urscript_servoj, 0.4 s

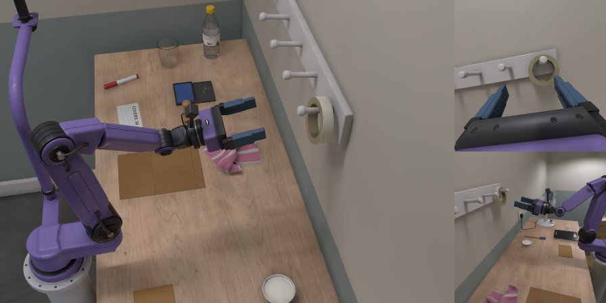R joints -1 -24 -14 140 -148 53 -26, 516 82 432, 98 0 19, 0 -100 0, 94. Camera 303 -748 1240, 12 67 -73, 98 -18 0
servoj([-0.0208, -0.4191, -0.2427, 2.4477, -2.5843, 0.9239, -0.4506])
rq_move(1)

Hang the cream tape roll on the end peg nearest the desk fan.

halt
